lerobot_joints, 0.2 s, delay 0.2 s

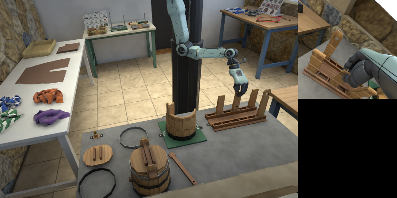R joints -87 7 93 -24 -72 42, 169 530 167, 0 0 -100, 68 73 0, 5, tips 19 43 148, 31 67 150, 7 67 149, -13 49 74. Torso joints 830. Base. Camera 1407 756 935, -65 -52 -56, -58 81 -8
{"j1.pos": -87.4, "j2.pos": 6.7, "j3.pos": 93.0, "j4.pos": -24.3, "j5.pos": -71.5, "j6.pos": 42.1, "grip.pos": 4, "thumb_x.pos": 19.4, "thumb_y.pos": 42.9, "thumb_z.pos": 147.7, "index_x.pos": 31.2, "index_y.pos": 66.7, "index_z.pos": 149.6, "middle_x.pos": 7.2, "middle_y.pos": 67.0, "middle_z.pos": 149.1, "ring_x.pos": -13.2, "ring_y.pos": 48.5, "ring_z.pos": 73.6, "t1.pos": 829.6, "forward.pos": 0.0, "left.pos": 0.0, "turn_left.pos": 0.0}

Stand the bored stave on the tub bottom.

{"j1.pos": -87.4, "j2.pos": 6.9, "j3.pos": 94.6, "j4.pos": -24.0, "j5.pos": -73.2, "j6.pos": 41.3, "grip.pos": 0, "thumb_x.pos": 23.4, "thumb_y.pos": 71.6, "thumb_z.pos": 135.5, "index_x.pos": 28.0, "index_y.pos": 51.9, "index_z.pos": 143.5, "middle_x.pos": 6.6, "middle_y.pos": 54.0, "middle_z.pos": 142.4, "ring_x.pos": -13.2, "ring_y.pos": 49.9, "ring_z.pos": 69.2, "t1.pos": 829.6, "forward.pos": 0.0, "left.pos": 0.0, "turn_left.pos": 0.0}
